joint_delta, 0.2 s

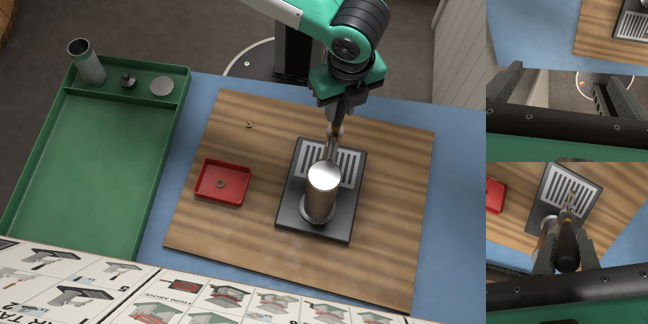R joints 91 -12 -101 67 -85 80 41, 554 209 1073, 0 0 -100, -60 80 0, 26. L joints 135 -13 129 108 -130 -59 -68, 499 469 1219, 0 0 -100, 0 -100 0, 110. Torso joints 783. Camera 1019 225 1785, -41 -19 -89, -30 95 -6

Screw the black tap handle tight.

R505499493504502494785475
